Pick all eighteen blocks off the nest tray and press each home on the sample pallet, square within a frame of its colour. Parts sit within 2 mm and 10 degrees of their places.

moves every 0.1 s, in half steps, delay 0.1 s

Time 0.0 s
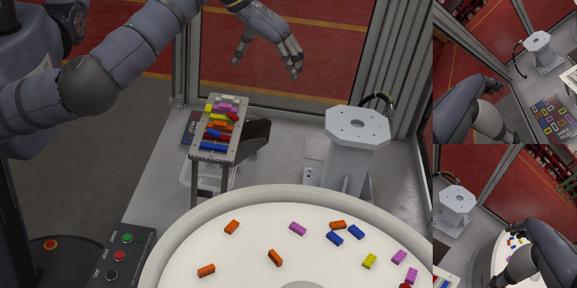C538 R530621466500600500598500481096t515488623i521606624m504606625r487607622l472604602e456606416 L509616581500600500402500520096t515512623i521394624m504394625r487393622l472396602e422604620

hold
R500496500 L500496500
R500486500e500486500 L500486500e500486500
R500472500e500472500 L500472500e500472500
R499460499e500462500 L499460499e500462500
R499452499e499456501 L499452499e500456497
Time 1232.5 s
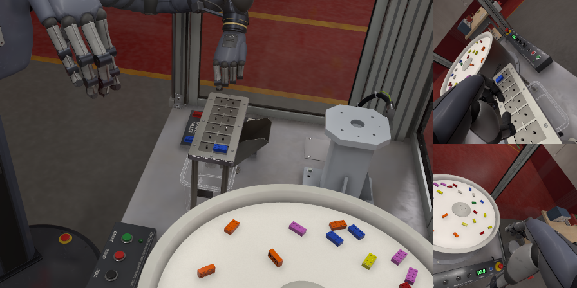C538 R461584395500600500567500426096t515488623i521606624m504606625r487607622l472604602e371569399 L513667515504600492523507597010t518471606i517435608m507456574r490460566l479461559e463642591

L496500402499498501500
L497506408499496501500
L498512415497496503500e538504451
L497516419497498503500e528548436
L497526425497498503500
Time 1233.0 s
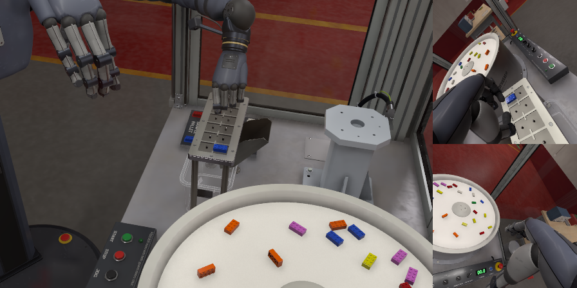C538 R461584395500600500567500426096t515488623i521606624m504606625r487607622l472604602e371569399 L512668490501600493519507598010t518471606i517435608m507456574r490460566l479461559e477632582

L497532438499498501500
L498538463
L498534487
L499522501500500500500
hold
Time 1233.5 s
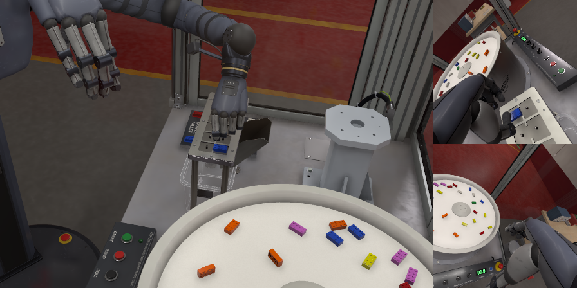C538 R461584394500600500567500426096t515488623i521606624m504606625r487607622l472604602e371569399 L511676477499600492518508598010t518471606i517435608m507456574r490460566l479461559e479643571

hold
hold
hold
L500500500
L500510500
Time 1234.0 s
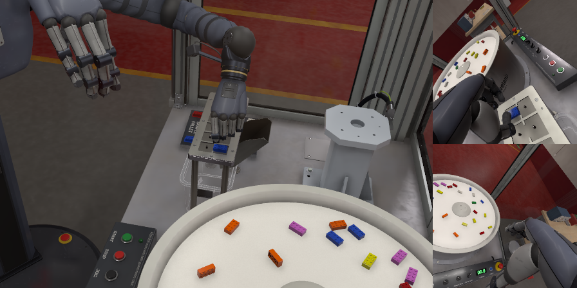C538 R461584395500600500567500426096t515488623i521606624m504606625r487607622l472604602e371569399 L511677478499600492518508598010t518471606i517435608m507456574r490460566l479461559e479643571

L497528500
L497538500499502501500
L500534500
L500526500
L500522500
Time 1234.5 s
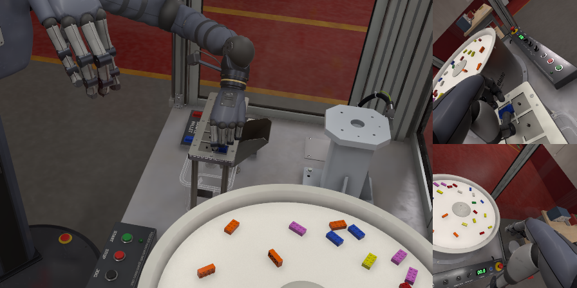C538 R461584395500600500567500426096t515488623i521606624m504606625r487607622l472604602e371569399 L511683478498600492519508598010t518471606i517435608m507456574r490460566l479461559e478646571

L500516500
hold
hold
hold
Lt500497501i501504500
Lt500496501i501505500
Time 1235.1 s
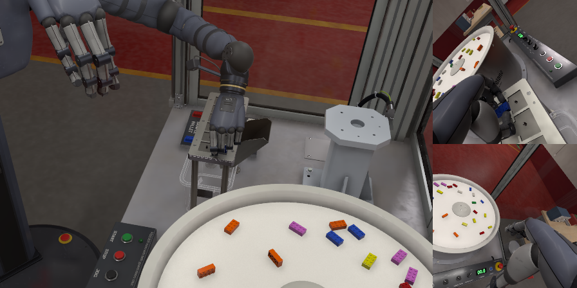C538 R460584395500600500567500426096t515488623i521606624m504606625r487607622l472604602e371569399 L511686478498600492519508598010t518471606i517435608m507456574r490460566l479461559e477647570

Li501505500
Lt499497501i500505500
Lt499500499i500503498
Lt500491495i502511493m500500497r500500498l500500498
Lt502483490i504517488r500500497
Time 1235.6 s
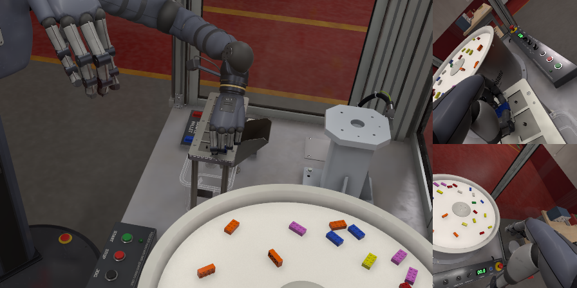C538 R460584395500600500567500426096t515488623i521606624m504606625r487607622l472604602e371569399 L511686477498600492519508598004t518467606i518440608m507456574r490460566l479461559e477647570

Lt502480489i504519488m500500497r500500497l501500497
Lt502479488i504520487m500500497r500500497
Lm500500497r500500497l501499498
Li504521487m500500497r500500497l501499498
Lm500500497r500500497l500500498
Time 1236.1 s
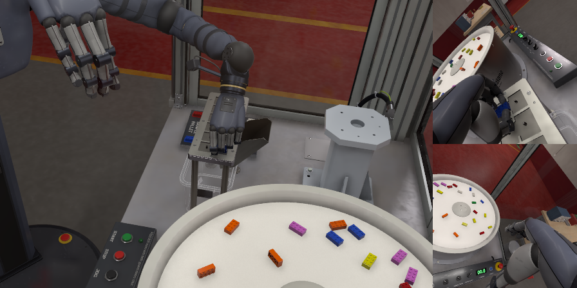C538 R460584395500600500567500426096t515488623i521606624m504606625r487607622l472604602e371569399 L511686477498600492519509598003t519467606i519440608m507456569r490460561l479460555e477647570

Li504521486m500500497l500500498
Lm500500497r500499497l500500498
hold
Lm500499498l500499498
hold
Lm500499498r499499499
hold
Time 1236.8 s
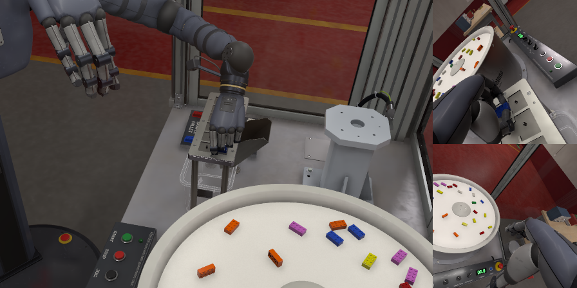C538 R460584395500600500567500426096t515488623i521606624m504606625r487607622l472604602e371569399 L511686477498600492519509598004t518467606i518441608m507455563r490459556l478459551e477647570

hold
L500502500r500498499l500499500
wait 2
L500500500
L500498500501500499500
Lt502481488i504519487
L500498500501500499500t501485491i503515490l500500499
L500496500503500500500t501489494i502511493m500499499r500499499
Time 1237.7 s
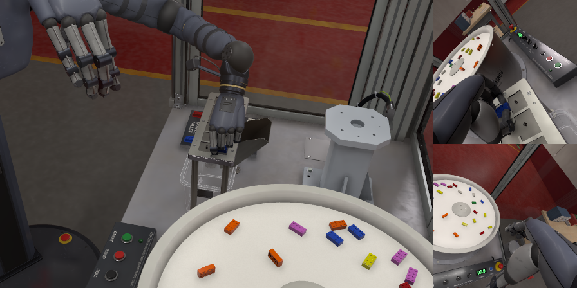C538 R461584395500600500567500426096t515488623i521606624m504606625r487607622l472604602e371569399 L511686477499600493519508598004t518467606i518441608m507455562r490457556l478458551e477647570

L500496500503500500500t501491495i502510494
L500494500503498500500t501489494i502511493
L500494500504498498500t501487492i503513492m500501501r500501500
L500494500t501485491i503515490l501500501
L499494499503502500500t501483490i501517489
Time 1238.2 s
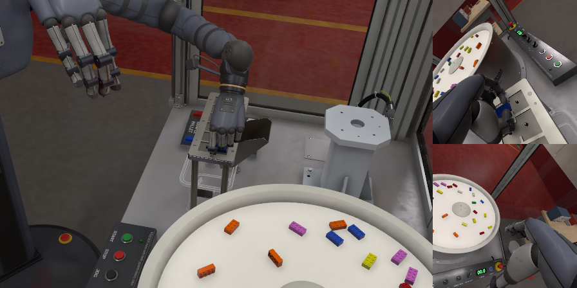C538 R461584395500600500567500426096t515488623i521606624m504606625r487607622l472604602e371569399 L511685477500600496518504598004t519467607i523441608m507455562r490457555l478458550e478646570

L499496499503502500500t502481488i500519487
L500496500503500500500t503479486i504520486
L501494499
L501494499503500497500t504478485
hold
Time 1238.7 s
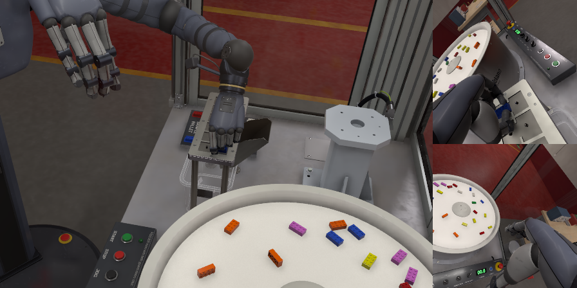C538 R461584395500600500567500426096t515488623i521606624m504606625r487607622l472604602e371569399 L511685477499600498519502598004t517467607i518441608m507455562r490457555l478458551e478646569

L501492499
L501490499
L501490499500498500500
L501488499
L501488499500500500500
L501486499500500500500
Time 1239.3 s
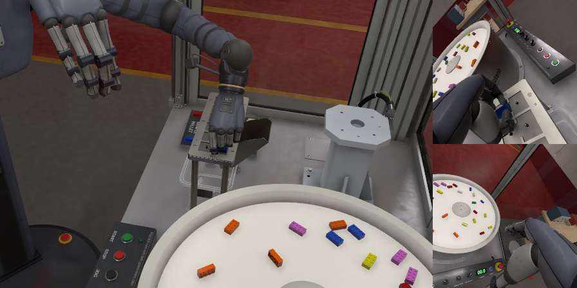C538 R461584395500600500567500426096t515488623i521606624m504606625r487607622l472604602e371569399 L511685477500600500519500598004t518467608i518441609m507455562r490457555l478458551e479645568

L501484499
L504482498500498500500
L505482497
L500492500
L493500502494500497500t503475483i505522484
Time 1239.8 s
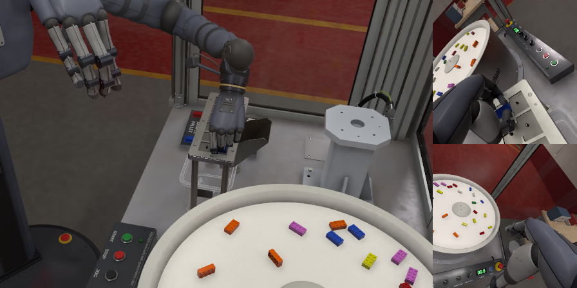C538 R461584395500600500567500426096t515488623i521606624m504606625r487607622l472604602e371569399 L511685477499600501519499598004t518467608i518441609m507455562r490457555l478458551e479645568

L499492499499500499500
L503484497503500503500
L499492499500500500500
L493500502494500497500
L497492500499500499500
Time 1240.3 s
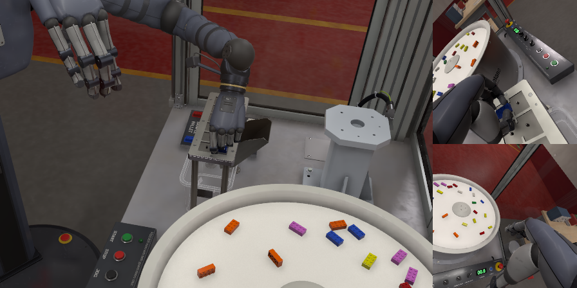C538 R461584395500600500567500426096t515488623i521606624m504606625r487607622l472604602e371569399 L511685477499600501519500598003t519467608i518442610m507455562r490457555l478458551e479645568

L503484497504500501500
L499492499501500501500i505523482
L493500502496498499500
L497492500499498499500
L503482497504500501500
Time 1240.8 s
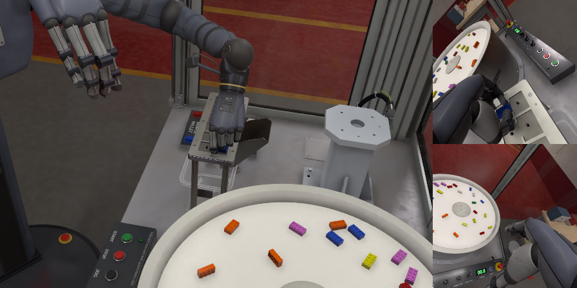C538 R461584395500600500567500426096t515488623i521606624m504606625r487607622l472604602e371569399 L511685477500600499519501598003t519467608i518442610m507455562r490457555l478458551e479645569

L499492499500500500500
L493500502494500497500
L497490500499500499500
L503480497504500501500
L499490499500500500500
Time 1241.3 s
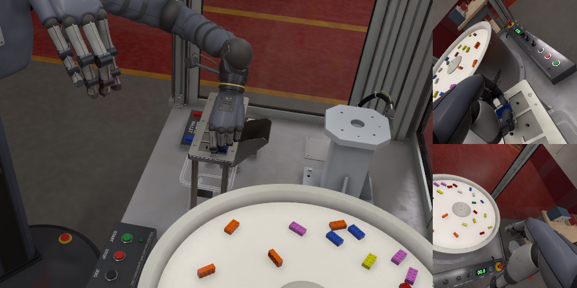C538 R461584395500600500567500426096t515488623i521606624m504606625r487607622l472604602e371569399 L511685477500600500519500598003t519467609i518442611m507455562r490457555l478458551e479645568

L493500502496500496500
L497490500499500499500
L503480497504500501500
L499490499501500501500
L493500502494500497500
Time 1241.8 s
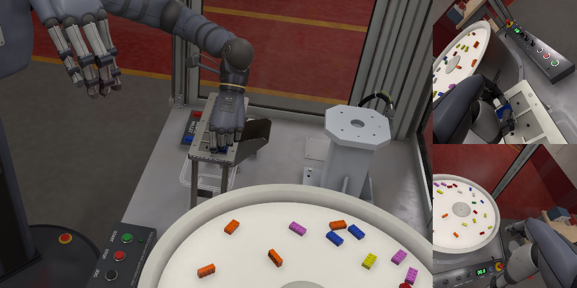C538 R461584395500600500567500426096t515488623i521606624m504606625r487607622l472604602e371569399 L511684477499600501519499598003t519467609i518442611m507455562r490457555l478458551e479645568

L497490500499500499500
L503480497504500501500
L499490499500500500500
L493500502494498497500
L497490500499498499500
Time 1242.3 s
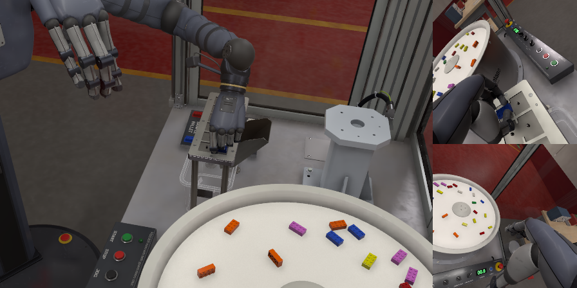C538 R461584395500600500567500426096t515488623i521606624m504606625r487607622l472604602e371569399 L511684477499600501519499598003t519467609i519442611m507455562r490457555l478458551e479645568

L503480497504500501500
L499490499
L493500502496500496500
L497490500497500497500
L503480497503500503500
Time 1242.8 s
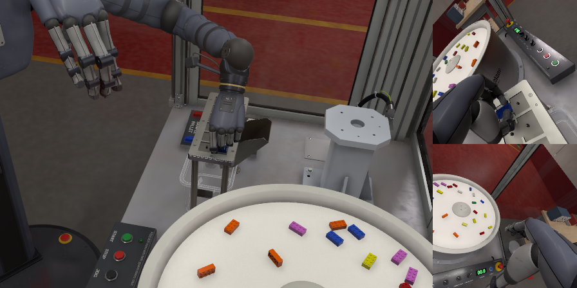C538 R461584395500600500567500426096t515488623i521606624m504606625r487607622l472604602e371569399 L511684477500600500519500598003t519467609i518442611m507455562r490457555l478458551e479645569

L499490499501500501500
L493500502496500496500
L497490500499500499500
L504478496504500501500
L503482497
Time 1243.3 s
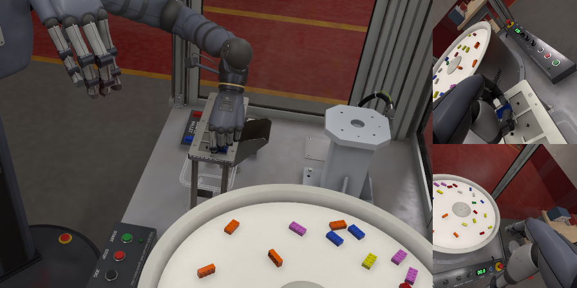C538 R461584395500600500567500426096t515488623i521606624m504606625r487607622l472604602e371569399 L511684477500600500519500598003t519467609i518442611m507455562r490457555l478458551e479645568

L500490500497498497500
hold
L500492500
hold
hold
L496500502497500500500
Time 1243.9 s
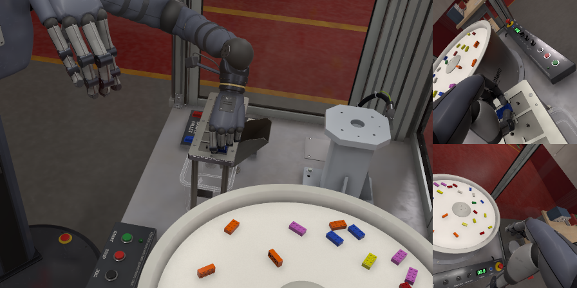C538 R461584395500600500567500426096t515488623i521606624m504606625r487607622l472604602e371569399 L511684477500600500519500598003t519467609i519442611m507455562r490457555l478458551e479645568

L492504503496500499500
L497492500501500501500
L503480497506500503500
L499492499503500500500
L493502502496500496500
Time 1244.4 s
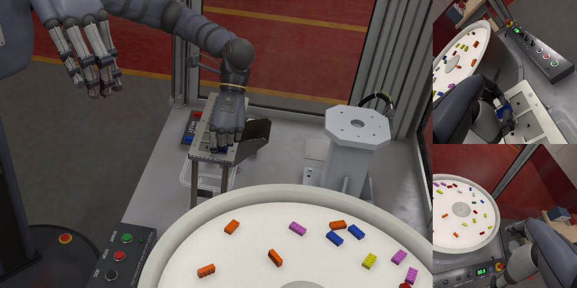C538 R461585395500600500567500426096t515488623i521606624m504606625r487607622l472604602e371569399 L511684477499600501519499598003t519467609i519442611m507455562r490457555l478458551e479645568

L497492500499500499500
L503480497504500501500
L499492499500500500500
L493502502494500497500
L497492500499500499500
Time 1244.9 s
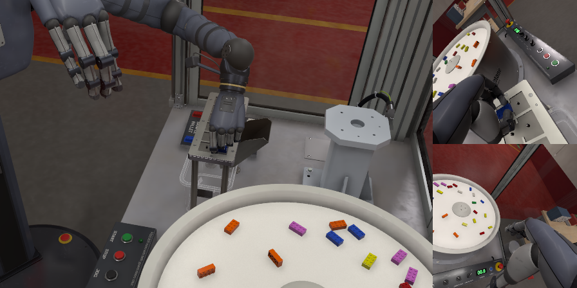C538 R461584395500600500567500426096t515488623i521606624m504606625r487607622l472604602e371569399 L511684477500600500519500598003t519467609i519442611m507455562r490457555l478458551e479645568

L503480497506500503500
L499492499501500501500
L493502502494500497500
L497492500497500497500
L503480497504500501500
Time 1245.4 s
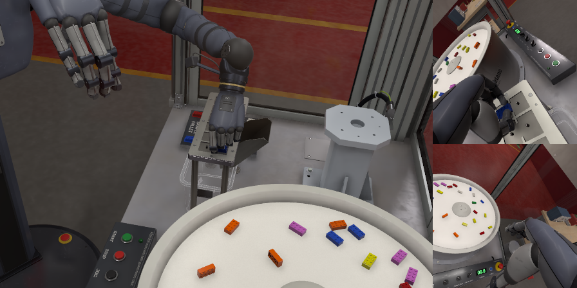C538 R461584395500600500567500426096t515488623i521606624m504606625r487607622l472604602e371569399 L511684477500600499519501598003t519467609i518442611m507455562r490457555l478458551e479645569

L499492499503498500500
L493502502496498496500
L497492500499500499500
L503480497504500501500
L499492499501500501500
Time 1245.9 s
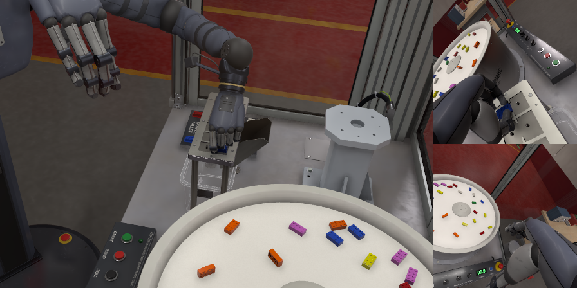C538 R461584395500600500567500426096t515488623i521606624m504606625r487607622l472604602e371569399 L511684477500600501519499598003t519467609i518442611m507455562r490457555l478458551e479645568

L493502502494500497500
L497492500499500499500
L503480497504500501500
L499492499501500501500
L493502502494500497500
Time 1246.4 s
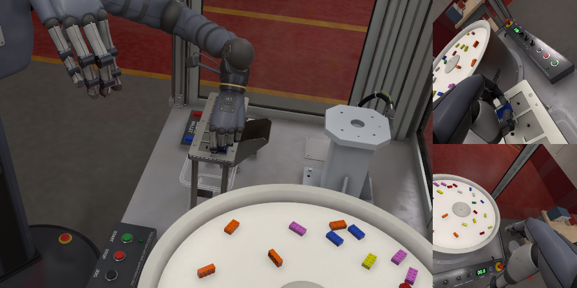C538 R461584395500600500567500426096t515488623i521606624m504606625r487607622l472604602e371569399 L511684477499600502519499598003t519467609i519443611m507455562r490457555l478458551e479645567

L497492500499500499500
L503480497504500501500
L499492499501500501500
L493502502494500497500
L497492500499500499500
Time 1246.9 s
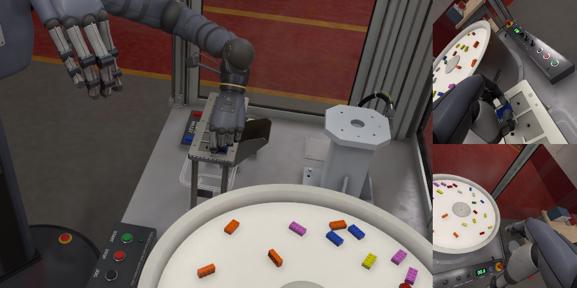C538 R461584395500600500567500426096t515488623i521606624m504606625r487607622l472604602e371569399 L511684477499600500519500598003t519467609i518442611m507455562r490457555l478458551e479645568

L503480497504500501500
L499492499503500500500
L493502502496498496500e495492517
L497492500499498499500
L503480497504500501500
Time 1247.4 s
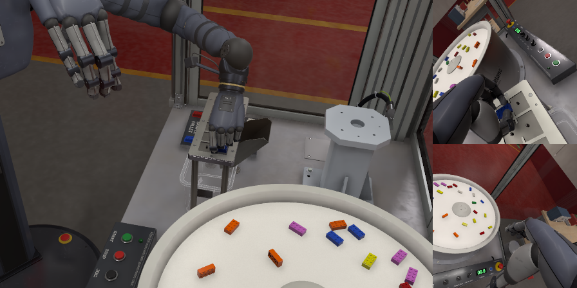C538 R461584395500600500567500426096t515488623i521606624m504606625r487607622l472604602e371569399 L511684477501600499519501598003t518467609i518442611m507455562r490457555l478458551e479645569

L499492499500500500500
L493502502494500497500
L497492500499500499500
L503480497504500501500
L499492499501500501500
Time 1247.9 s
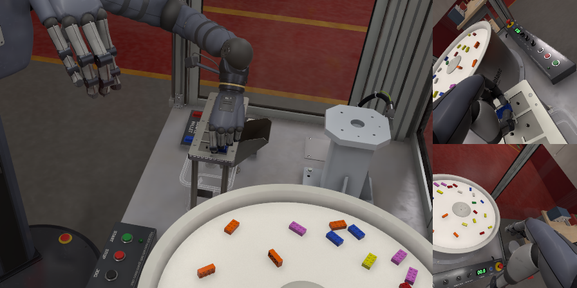C538 R461584395500600500567500426096t515488623i521606624m504606625r487607622l472604602e371569399 L511684477500600500519500598003t519467609i518442611m507455562r490457555l478458551e479644569

L493502502494500497500
L497492500499500499500
L503480497504500501500
L499492499501500501500
L493502502496500496500
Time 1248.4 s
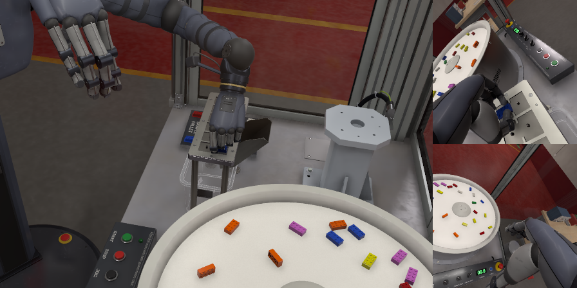C538 R461584395500600500567500426096t515488623i521606624m504606625r487607622l472604602e371569399 L511684477499600501519499598003t519467609i519442611m507455562r490457555l478458551e480644568

L497492500499500499500
L503480497504500501500
L499492499501500501500
L493502502494498497500
L497492500499500499500
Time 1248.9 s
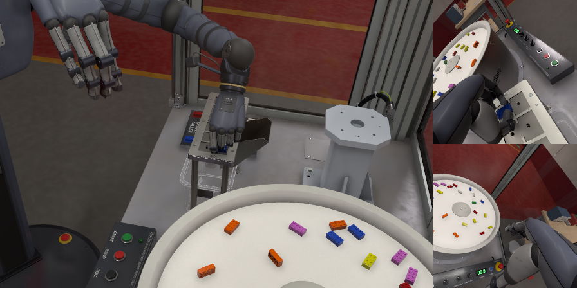C538 R461584395500600500567500426096t515488623i521606624m504606625r487607622l472604602e371569399 L511684477500600500519500598003t519467609i518442611m507455562r490457555l478458551e480644568

L503480497504500501500
L499492499501500501500
L493502502496500496500
L497492500499500499500
L503480497504500501500
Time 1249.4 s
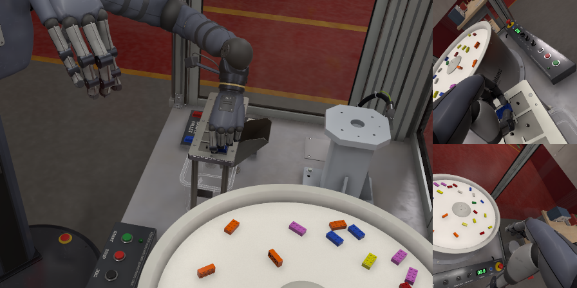C538 R461584395500600500567500426096t515488623i521606624m504606625r487607622l472604602e371569399 L511684477501600499519501598003t519467609i518442611m507455562r490457555l478458551e479644569

L499492499500500500500
L493502502494500497500
L497492500499500499500
L503480497506500503500
L499492499501500501500
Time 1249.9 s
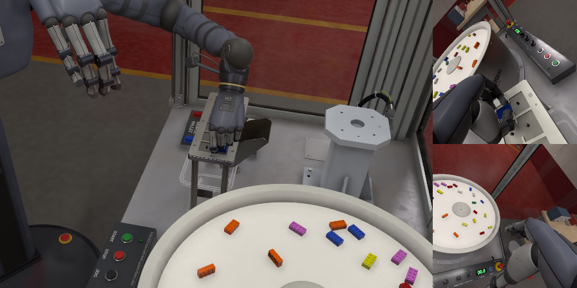C538 R461584395500600500567500426096t515488623i521606624m504606625r487607622l472604602e371569399 L511684477500600500519500598003t519467609i518442611m507455562r490457555l478458551e479644569

L493502502496498496500
L497492500497498497500
L503480497504500501500
L499492499501500501500
L493502502494500497500
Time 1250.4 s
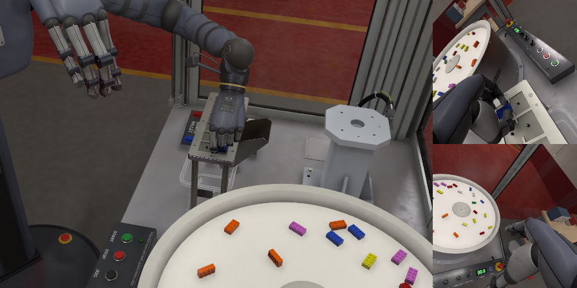C538 R461584395500600500567500426096t515488623i521606624m504606625r487607622l472604602e371569399 L511684477499600502519499598003t519467609i519443611m507455562r490457555l478458551e480644568

L497492500499500499500
L503480497504500501500
L499492499501500501500
L493502502496500496500
L497492500499500499500
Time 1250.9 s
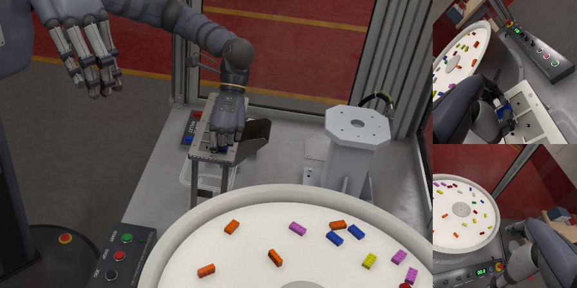C538 R461584395500600500567500426096t515488623i521606624m504606625r487607622l472604602e371569399 L511684477499600500519500598003t519467609i518442611m507455562r490457555l478458551e480644568

L503480497504500501500
L499492499501500501500
L493502502494500497500
L497492500499500499500
L504480496504500501500
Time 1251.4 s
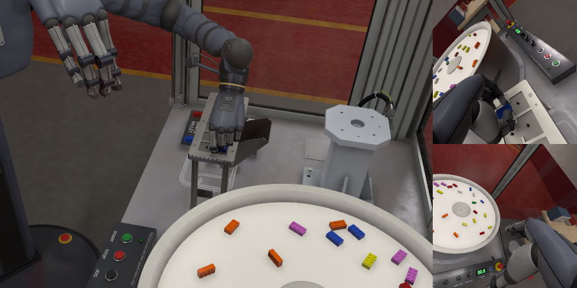C538 R461584395500600500567500426096t515488623i521606624m504606625r487607622l472604602e371569399 L511684477500600499519501598003t519467609i518442611m507455562r490457555l478458551e479644569

L503484497
L500490500497500497500
L500492500
L500492500
hold
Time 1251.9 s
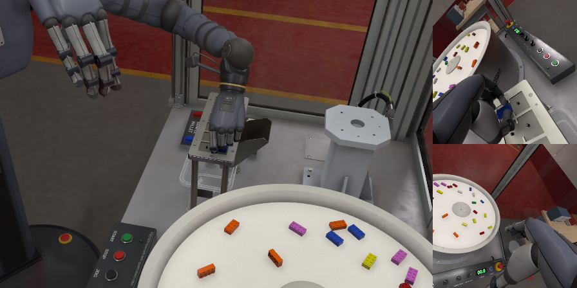C538 R461584395500600500567500426096t515488623i521606624m504606625r487607622l472604602e371569399 L511684477500600500520500598003t519467609i519442611m507455562r490457555l478458551e479645568

hold
L496500502499498499500
L492504503
L497492500501500501500
L503480497506502503500
L499492499500500500500
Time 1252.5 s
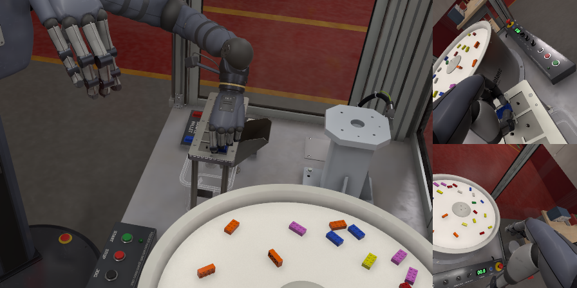C538 R461584395500600500567500426096t515488623i521606624m504606625r487607622l472604602e371569399 L511684477499600501519499598003t519467609i518442611m507455562r490457555l478458551e479644569

L493502502494498497500
L497492500499500499500
L503480497504500501500
L499492499501500501500
L493502502494500497500
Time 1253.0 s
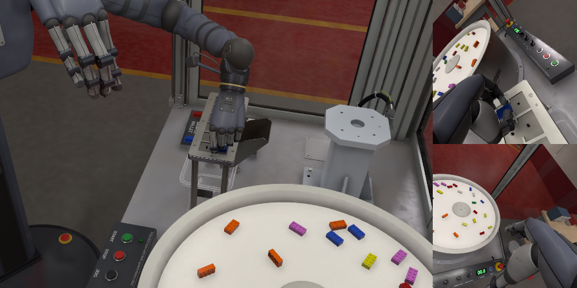C538 R461584395500600500567500426096t515488623i521606624m504606625r487607622l472604602e371569399 L511684477499600501519499598003t519467609i519442611m507455562r490457555l478458551e480645568

L497492500499500499500
L503480497504500501500
L499492499503500500500
L493502502496500496500
L497492500499500499500
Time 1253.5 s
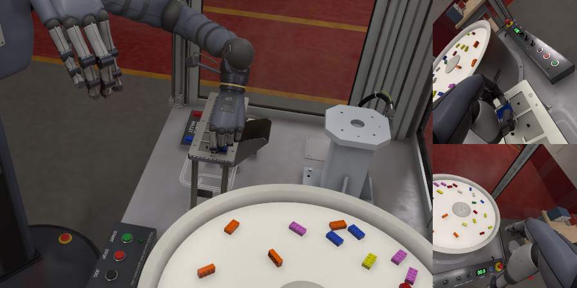C538 R461584395500600500567500426096t515488623i521606624m504606625r487607622l472604602e371569399 L511684477500600500519500598003t519467609i518442611m507455562r490457555l478458551e480644568

L503480497504500501500
L499492499500500500500
L493502502494500497500
L497492500499500499500
L503480497506500503500
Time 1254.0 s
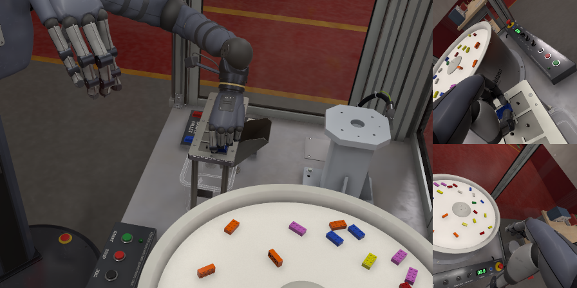C538 R461584395500600500567500426096t515488623i521606624m504606625r487607622l472604602e371569399 L511684477501600499519501598003t519467609i518442611m507455562r490457555l478458551e479644569

L499492499501500501500
L493502502494500497500
L497492500497500497500
L503480497504500501500
L499492499501500501500
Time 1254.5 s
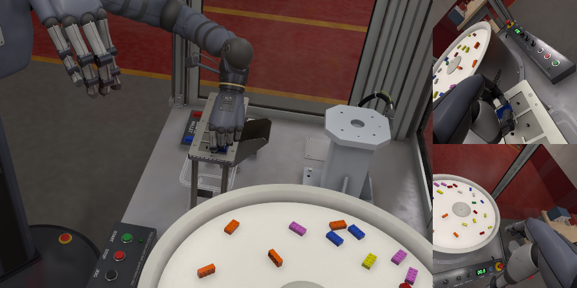C538 R461584395500600500567500426096t515488623i521606624m504606625r487607622l472604602e371569399 L511684477500600500519500598003t519467609i518442611m507455562r490457555l478458551e479645569

L493502502494498497500e497492516
L496492502499498499500
L501482499506500503500
L497494500501500501500
L490512505497500497500t501480487i503515489
